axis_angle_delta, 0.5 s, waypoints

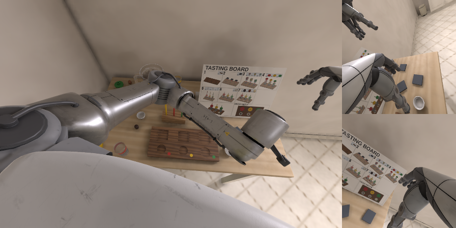R 611 -344 332, 0 0 -100, 98 19 0, 104, tips 9 -10 133, 25 112 135, 6 113 135, -11 113 131. L 412 -221 218, 0 0 -100, -78 62 0, 89, tips 10 1 136, 26 -104 136, 6 -105 135, -11 -44 71. Base. Head 21 58. Camera 119 21 726, 49 19 -85, 35 -94 0

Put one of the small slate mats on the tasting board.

right position: 0.1 0.0 -0.1; thumb: 0.0 0.0 0.0; index: 0.0 0.0 0.0; middle: 0.0 0.0 0.0; ring: 0.0 0.0 0.0
left position: 8.6 0.0 -9.2; rotation: -0.98 -0.21 0.01 0.5; gripper: 7.0; thumb: 0.2 -0.8 -0.2; index: 0.0 1.0 0.0; middle: 0.0 1.2 0.0; ring: 0.0 0.0 0.0
base: 0.1 0.0 0.0
head: -0.1 -0.2
